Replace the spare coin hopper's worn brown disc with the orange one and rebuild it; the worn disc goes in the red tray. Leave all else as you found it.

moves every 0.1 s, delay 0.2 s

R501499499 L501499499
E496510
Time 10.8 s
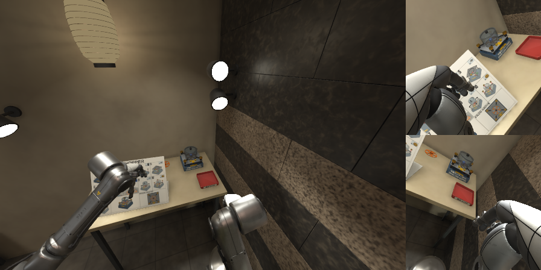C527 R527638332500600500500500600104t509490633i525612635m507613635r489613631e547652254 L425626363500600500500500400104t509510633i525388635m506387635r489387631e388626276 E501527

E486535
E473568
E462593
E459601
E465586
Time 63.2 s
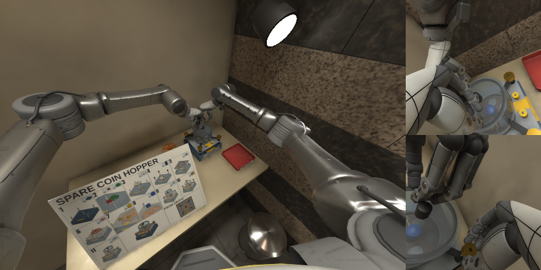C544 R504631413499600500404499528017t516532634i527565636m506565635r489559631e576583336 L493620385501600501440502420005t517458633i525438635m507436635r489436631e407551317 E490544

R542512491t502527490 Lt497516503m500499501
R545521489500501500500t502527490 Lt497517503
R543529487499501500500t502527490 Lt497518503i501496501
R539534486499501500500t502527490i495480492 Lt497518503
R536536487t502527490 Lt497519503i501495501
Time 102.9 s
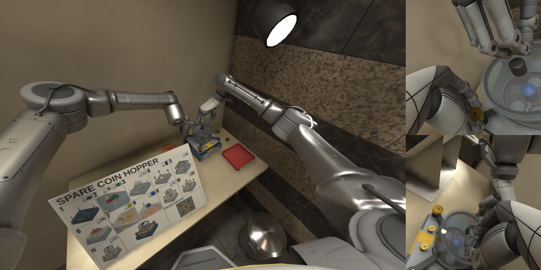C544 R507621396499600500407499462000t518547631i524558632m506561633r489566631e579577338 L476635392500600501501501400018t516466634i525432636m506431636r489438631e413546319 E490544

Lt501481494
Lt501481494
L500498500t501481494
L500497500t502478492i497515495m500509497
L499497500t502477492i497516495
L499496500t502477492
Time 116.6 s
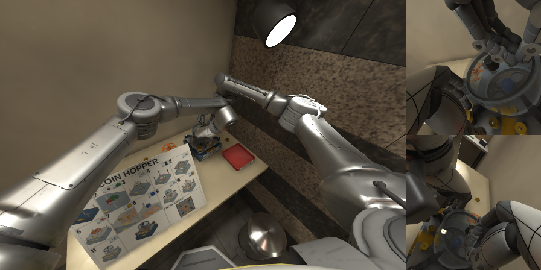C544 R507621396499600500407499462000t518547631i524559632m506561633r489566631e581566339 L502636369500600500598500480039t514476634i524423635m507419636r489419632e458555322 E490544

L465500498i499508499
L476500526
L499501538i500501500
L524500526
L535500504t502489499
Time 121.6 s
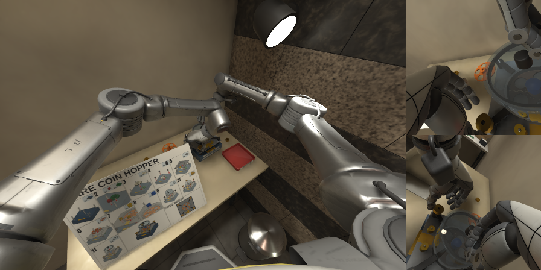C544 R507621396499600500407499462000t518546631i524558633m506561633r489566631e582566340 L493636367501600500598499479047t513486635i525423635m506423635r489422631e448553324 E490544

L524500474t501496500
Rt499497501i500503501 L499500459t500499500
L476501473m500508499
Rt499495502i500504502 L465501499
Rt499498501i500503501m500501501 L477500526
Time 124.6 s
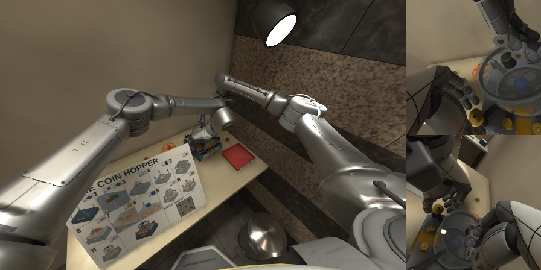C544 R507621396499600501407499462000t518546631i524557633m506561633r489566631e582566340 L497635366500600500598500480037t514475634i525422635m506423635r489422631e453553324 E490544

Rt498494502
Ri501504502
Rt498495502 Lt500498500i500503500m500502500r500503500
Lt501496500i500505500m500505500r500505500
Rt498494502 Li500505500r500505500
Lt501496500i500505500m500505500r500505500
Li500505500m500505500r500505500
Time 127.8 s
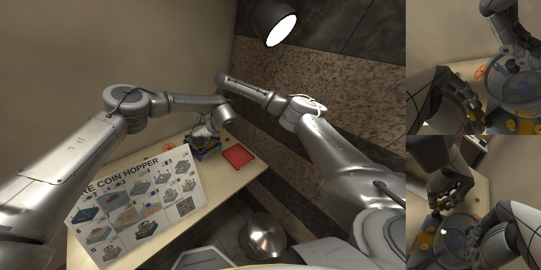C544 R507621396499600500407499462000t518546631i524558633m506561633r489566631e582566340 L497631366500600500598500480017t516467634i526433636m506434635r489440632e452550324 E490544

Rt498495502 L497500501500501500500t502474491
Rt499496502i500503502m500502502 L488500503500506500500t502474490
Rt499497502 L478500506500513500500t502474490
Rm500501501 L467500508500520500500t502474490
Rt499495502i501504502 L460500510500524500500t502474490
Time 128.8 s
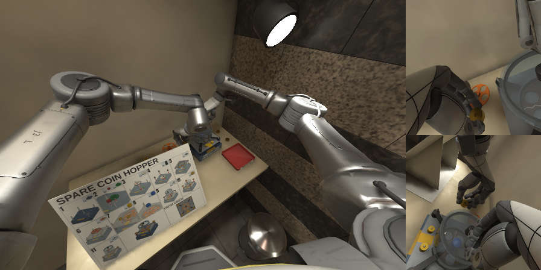C544 R507621396499600500407499462000t518546631i524558633m506561633r489566631e582566340 L475632371500600500578500438017t516467634i526434636m506434635r489440632e426542322 E490544

L449528489500518500500t501474490
Rt499495502i501505502 L452532485500515500500t501474491
Rt499497502i500504502m500502502 L456534484500514500500t501474491
Rt499496502 L462532485500513500500t501474491
Rt499495502 L469528488500510499500t501474490
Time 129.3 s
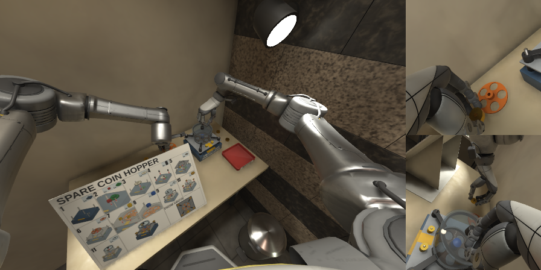C544 R507621396499600500407499462000t518546631i524558633m506561633r489566631e582566340 L449644367500600500547500412017t516467634i526434636m506434635r489440632e399542313 E490544

Rt498494502i501505502 L483523493500505500500t501474490
Rt498493502m501503501 L494518497t501474490
Ri501506502 L500509500500500500500t501474491
Rt498493503 Lt501474491
Rm500503502 Lt501474491
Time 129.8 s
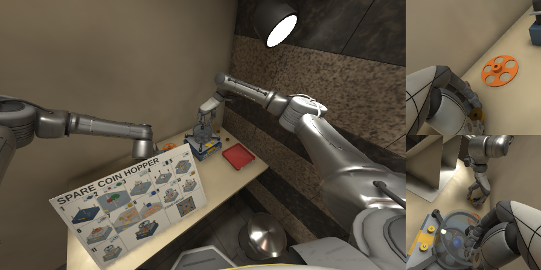C544 R507621396499600501407499462000t518546631i524558633m506561633r489566631e582566340 L436657362500600500533500406017t516467634i526434636m506434635r489440632e388548307 E490544

Rt499496502i500504502m500502502 Lt501474491
Lt501474490
Rt498494502 Lt501474490
Ri501505502 L501500501t501474490
Rt498493502 Lt501474491
Ri501506502 L501500501t501474491i497519493
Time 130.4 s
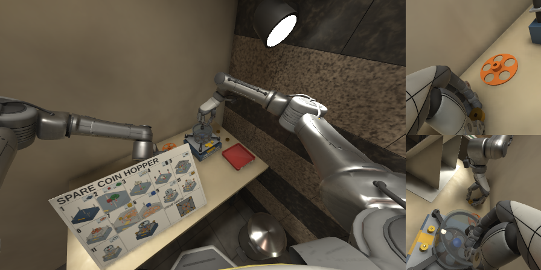C544 R507621396499600501407499462000t518546631i524558633m506561633r489566631e582566340 L436658362500600500533500406017t516467634i526434636m506435635r489440632e388549307 E490544

Rt498492503m500503502 Lt501474491
Rt498493503 Lt501474491
R502514499t498494502i501505502 Lt501476492i497517494m500507498
R502506499t498492503i501507503m500505502r500502500 Lt500489497i498508498m500503499
R502493499t497484503i501514503m500511502r500508500 Lt500500499i500499500m500499500
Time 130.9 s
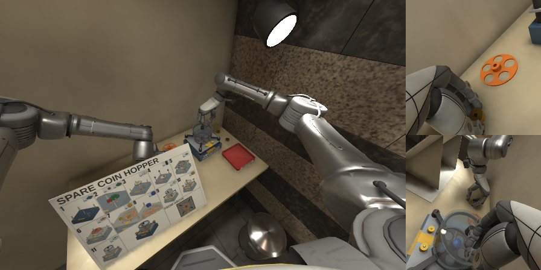C544 R507621396499600501407499462000t518546631i524558633m506561633r489566631e582566340 L436658362500600500534500406017t516467634i526434636m506435635r489440632e388549307 E490544

R501484498t496479503i501519503m500514502r500512500 Lt500501500r500499500
R499479497t497482501i500516501m500514501r500512500 Li500499500m500499500
R497483494500508500500m500508500e507491499 Lt500499500i500498500m500499500r500498500
R495489493500520500500e518494495 Lt500501500i500498500m500498500r500497500
R494495492500526500500e522497493 L502491499t499504500i500493500m500494500r500493500
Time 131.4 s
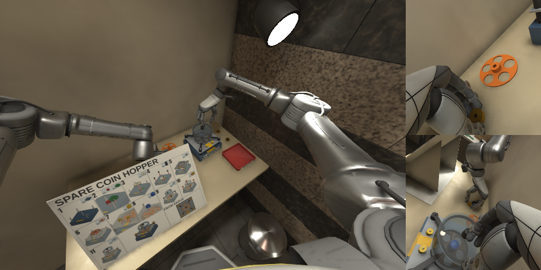C544 R507616394499600500407499462033t515527634i525576636m506575636r489577631e583563338 L436658361500600500534500406021t515470634i526433636m506433635r489440632e388548305 E490544

R494498492500527500500e520499493 L505480499500499500500t499508500i499491500m500491500r500489500
R494499492500526500500e517497494 L512466500500496500500t499508500i499490500m500490500r500484500
R494499492500524500500 L520457500500492500500t499504500i499494499
R493499492500524501500 L528451500500490500500
R493500492501524501500 L532450500499489500500
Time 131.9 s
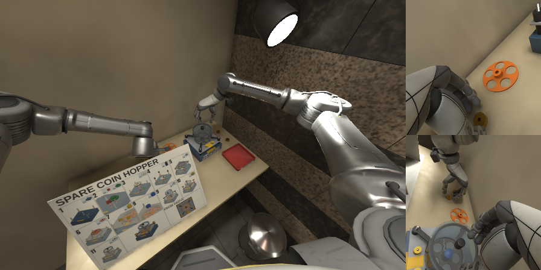C544 R504613391501600500400501504041t514522634i525579636m506579635r489580631e595560335 L439650361500600500536500407037t514477634i525423636m506424635r489428632e388543306 E490544

R493500492501523500500 L536455501499488500500
R493499492500522500500 L540462501500486500500
R495499494500519501500 L537472501500487501500i500501500
R496499495500514501500 L529481500499490501500
R497499497500508500500 L517490500499494500500
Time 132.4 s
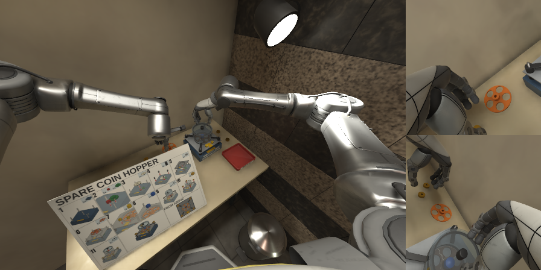C544 R501613388501600500411501545041t514522634i525580636m506579635r489580631e599560333 L456627362501600500555500416041t514478634i525420635m506421635r489421632e400531311 E490544

R498500497 L506496499
hold
hold
R500499499
hold
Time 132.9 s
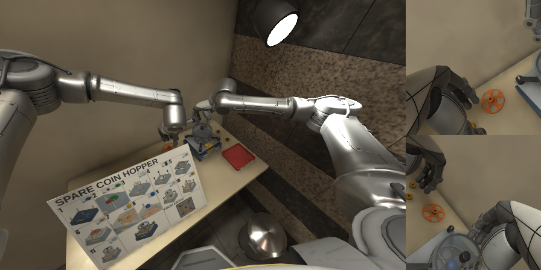C544 R500613387500600500418500557041t514522634i525580636m506579635r489580631e600562333 L464621363500600499563499422041t514478634i525421635m506421635r489421632e409530315 E490544

hold
R500500500 L498499498
L498499497
hold
hold
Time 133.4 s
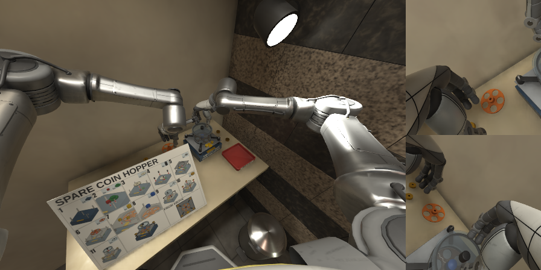C544 R500613387500600500417500556041t514522634i525580636m506579635r489580631e600562333 L464621362500600499563499422041t514478634i525421635m506421635r489421632e408530315 E490544

Rm500501500
Rt499496500i500504500m500505500r500504500
Rt499493500i500507500m500508500r500507500
Rt498490500i500510500m500510500r500510500
Rt498489500i500511500m500511500r500511500
Rt498489500i500511500m500511500r500511500
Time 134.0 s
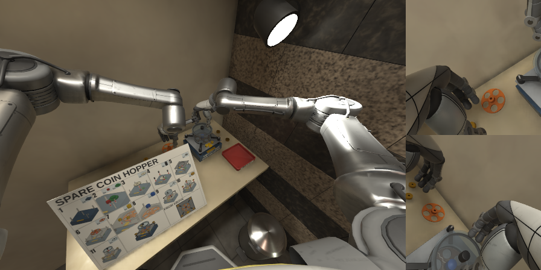C544 R500613387500600500417500556051t513518634i525584636m506585635r489585631e600562333 L463621362500600499563499422041t514478634i525421635m506421635r489421632e408529314 E490544

Rt498489500i500511500m500511500r500511500
Rt498489500i500511500m500511500r500511500
Rt498489499i500511499m500511499r500511500
Rt498489499i500511499m500511500r500511500
Rt498489498i500511498m500511499r500511498
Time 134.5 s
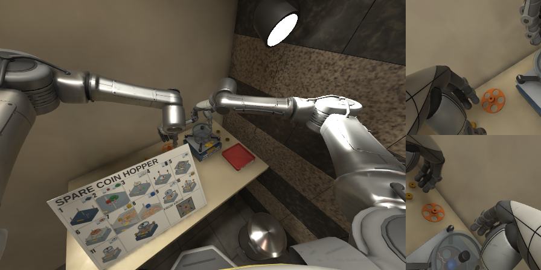C544 R500613387500600500417500556086t510500634i525602636m507602636r489602632e600562333 L463621362500600499563499422041t514478634i525421635m506421635r489421632e408529314 E490544

Rt499489496i500511496m500511497r500511496
Rt499489494i500510494m500511494r500511495 Lt500501500i500498501
Rt499488494i500511493m500512493r500511494 Lt499507501i499491502m500508496r500504498
Rt498487494i500512492m500512492r500510494 Lt497518502i496479502m499524479r499523486
Rt499488495i500512492m500512492r500511491 Lt496527500i493473499m500531457r500536463
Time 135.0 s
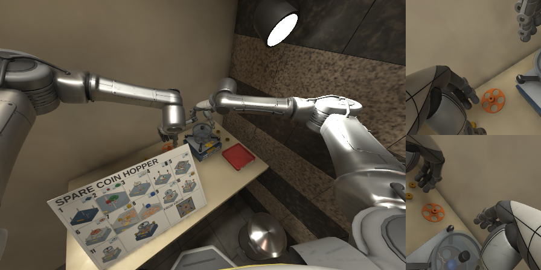C544 R500613387500600500417500556104t508484629i525619631m507619631r489620627e600562333 L463621362500600499563499422042t514478634i525420636m506421635r489421631e408529314 E490544

Rt499490493i500511491m500511491r500511491 Lt496525498i494476497m501522457r500531452
Rt499489491i500511490m500511490r500509492 Li495487497m501508467r501512459
Rt499491492i500511490m500511490r500509492 Lt499507498m501502488
Rt500494494r500509492 Lm500501494r501500491
Ri500504496 Lm500500497r501500494
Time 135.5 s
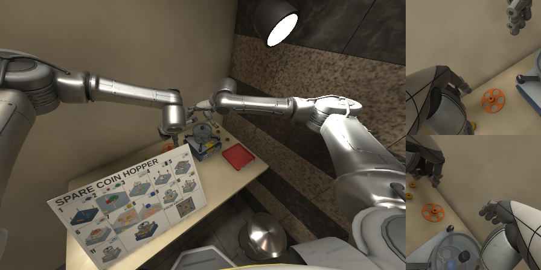C544 R500613387500600500417500556104t506466619i525637617m507637617r489636615e600562333 L463621362500600499563499422072t509509634i517389634m506453584r489457579e408529314 E490544

Rt500498498
Rr500501499
hold
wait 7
R499508499i500499501m500498501r500498502 Lt501496501i500505501
R499517499t500503502i500495505m500494505r500495505 Lt501493501i500509501
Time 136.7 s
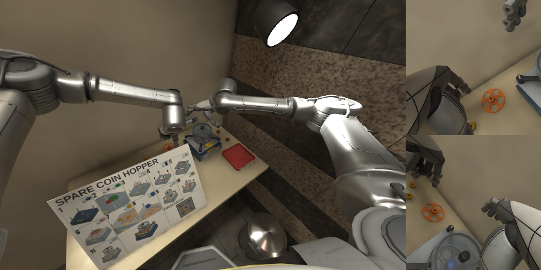C544 R500613387500600500417500556104t506461615i525642612m507643612r489643608e600562333 L463621362500600499563499422073t509510633i516388634m506453580r490456571e408529314 E490544

R499523499t501507505i500492508m500491508r500491508 Lt502490501i500511501
R499523499t501509509i500489510m500489510r500489509 Lt502489500i500511500
R499522499t501512510i500489510m500489510r500489509 Lt502490500i500510500
R500519499t500507506i500496502m500498501r500495504 Lt502490500i500511500
R500517499t499510506i500494503m500497501r500496504 Lt502490500i500511500
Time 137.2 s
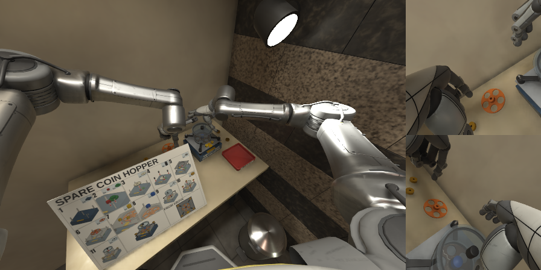C544 R500622387500600500417500556104t506466619i525635619m507635620r489635616e599567332 L463621362500600499563499422057t510500634i516400636m506453580r490456571e408529314 E490544

R499513499t500499500i500497502m500498502r500499501 Lt502489500i500511500
R499508498t500501500i500501500m500500501r500497502 Lt502490500i500511500
Rt500497498i500496504m500494505r500495503 Lt502490500i500505500
Rt500501499i500499501m500498501r500499501 Lt500502500i500501500
Rt500502500 Lt500496500i501508499m500500499r500500499
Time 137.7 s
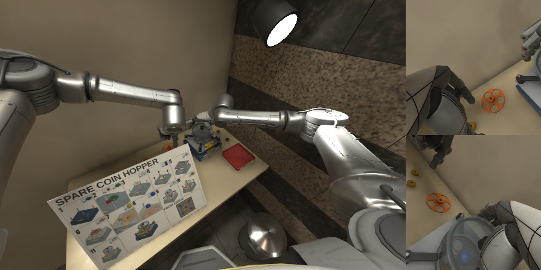C544 R500631388500600500417500556104t507474626i525628625m507629625r489627622e598572331 L463621362500600499563499422031t513483634i516419636m506453580r490456571e408530315 E490544

Ri500501499 Lt500503500i500502500m501500500r499500500
Rr500501499 Lt500497500r500500501
Lt500497500i499501500m500500501r500500501
R499498499 Lt501486498i501513498m500500498r500500498
Lt500499500i500499500m499500500r500501500
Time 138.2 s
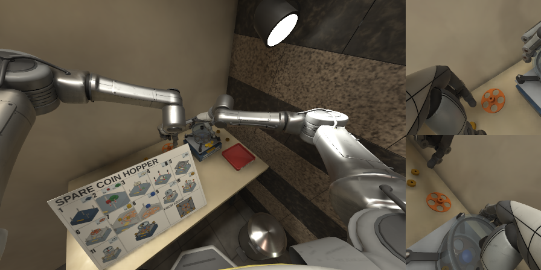C544 R500631387500600500417500556104t507477626i525626626m507626627r489627623e598572331 L463621362500600499563499422028t513481634i517422635m507453580r489456571e408530314 E490544

Lt500501500r500500501
Li499492501r500500501
Lt500501500
Rt500504501i500496502m500497502r500497502
Rt501505502i500495503m500496503r500496503
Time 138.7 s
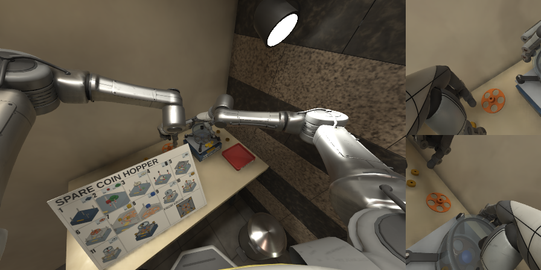C544 R499630388500600500417500556104t507477626i525626626m507626627r489627622e598572331 L463621362500600499563499422024t514477634i517422635m506453580r489457571e408530314 E490544

Rt501505502i500495503m500496503r500496503
Rt500504502i500497503m500496503r500496503
Rt500500501i500497503m500495503r500495503
Rt500498499i500496503m500495503r500495503
Rt500496498i500499500m500495503r500495503
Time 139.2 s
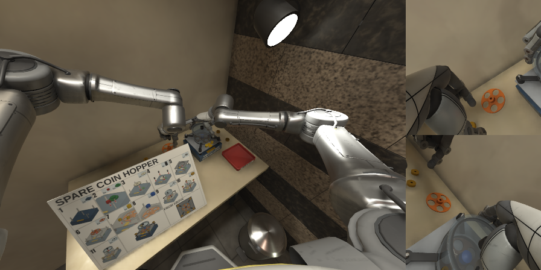C544 R500630388500600500417500556104t508481628i525622630m507621630r489622626e598572331 L463621362500600499563499422024t514477634i517421636m506453580r489457571e408530314 E490544

Rt500497498m500495503r500496503
Rm500495502r500495503
Rm500495502r500495502
Rm500495501r500494501
Rr500495500
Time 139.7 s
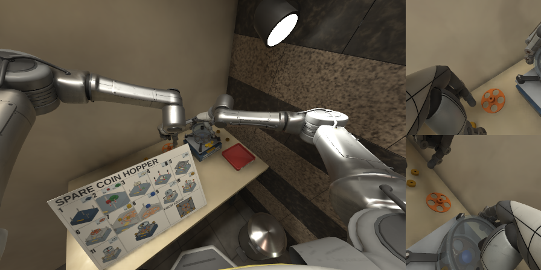C544 R500630388500600500417500556104t507478626i525621630m507613635r489614631e598572331 L463621362500600499563499422024t514477634i517421636m506453580r489457571e408530314 E490544

Rt500508503i500495502m500499500r499500500
Rt500517505i499490503m500497500r500502500
Rt500524506i499486504m500494500
Rt498518504m500492501
Rt497513502i499487504m500489501
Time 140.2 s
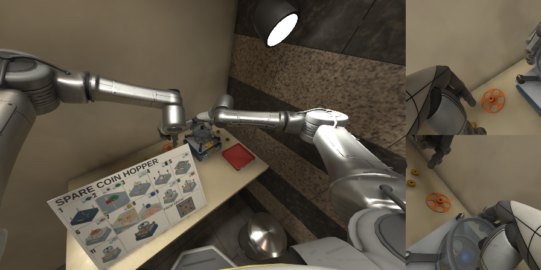C544 R500630388500600500417500556104t508486630i525618631m507612635r489611632e598572331 L463621362500600499563499422024t514477634i517421636m506453580r489457571e408530315 E490544

Rt497512502i499486504m500488501r500499500 L499499499
Rt497512502
Rt496512502
Rt496512502
R499500499t496512502
R499498499t496512502
R499496499t495512502e498496502
R499493499t495512501
R499490498t495511501i499488504r500501500
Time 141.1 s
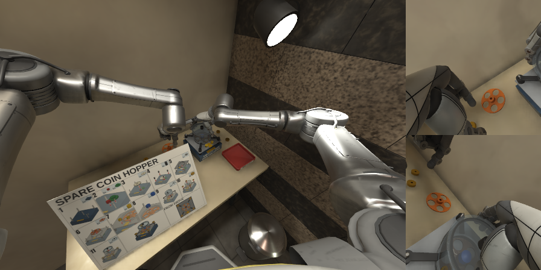C544 R500630388501600499417501556104t509488631i525617631m507612635r489611631e598572332 L463621362500600499563499422024t514477634i517421636m506453580r489457571e408529314 E490544

R499488498t495511501
R499487499t494511501i499487504
R499486499t494510501
R499486499t494509501
R499485499t494509501
